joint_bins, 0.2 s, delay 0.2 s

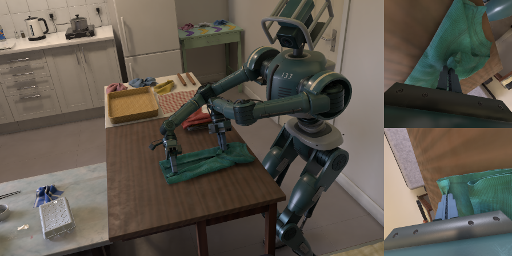R joints 60 26 -71 59 115 -50 -165, 597 -45 806, 16 79 -59, -4 -59 -81, 2. L joints 82 -21 -106 73 84 -103 116, 340 -93 818, 7 46 -88, -37 83 40, 4. Torso joints 349. Base. Camera 890 1117 1656, -28 -83 -48, -93 36 -9

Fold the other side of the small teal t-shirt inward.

128 128 128 128 128 128 128 19 128 127 128 128 128 128 128 45 128 128 128 128
